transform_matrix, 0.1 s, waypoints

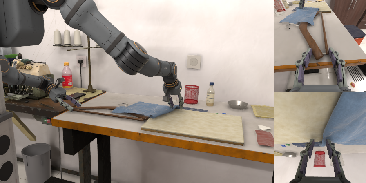R 520 -576 48, 50 -17 -85, 31 95 0, 39. L 462 -49 18, -18 -86 -47, -98 21 -1, 56. Camera -687 -624 408, 95 20 -24, 20 -98 1
right matrix: -0.805 0.313 0.504 0.520 0.263 0.950 -0.169 -0.576 -0.531 -0.003 -0.847 0.048; gripper: 0.039
left matrix: -0.105 -0.977 -0.183 0.462 -0.457 0.211 -0.864 -0.049 0.883 -0.007 -0.469 0.018; gripper: 0.056

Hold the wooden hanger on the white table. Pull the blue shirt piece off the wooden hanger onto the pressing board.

right matrix: -0.687 0.584 0.433 0.516 0.483 0.812 -0.327 -0.567 -0.543 -0.015 -0.840 0.060; gripper: 0.050
left matrix: -0.092 -0.979 -0.180 0.461 -0.458 0.202 -0.866 -0.051 0.884 0.003 -0.467 0.017; gripper: 0.040
